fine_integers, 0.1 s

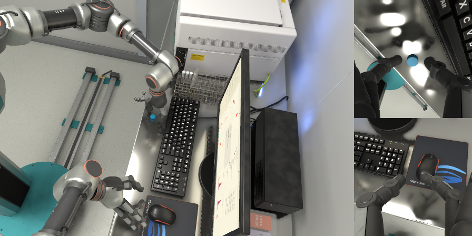R 584 -23 923, 71 23 -67, 30 -95 0, 22, tips 0 -21 145, 23 95 135, 0 19 147, -23 95 135. L 553 359 817, 0 0 -100, 82 -57 0, 34, tips 0 27 145, 23 -98 133, 0 -25 147, -23 -98 133. Base. Camera 651 -234 1811, 0 51 -86, 98 18 11
58434,-2324,92301,-27275,-4261,-12195,2207,0,-2069,14476,2303,9547,13524,0,1908,14679,-2303,9548,13523,55323,35942,81726,27857,14484,-42,3425,0,2708,14533,2303,-9785,13331,0,-2486,14665,-2303,-9784,13332,0,0,0

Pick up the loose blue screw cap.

58426,-2321,92312,-27276,-4240,-12188,2261,0,-2066,14539,2303,9933,13175,0,1967,14704,-2303,9933,13175,54914,35352,81374,27842,14497,-55,3252,0,2609,14533,2303,-10210,12910,0,-2453,14668,-2303,-10210,12910,-1,-2,0
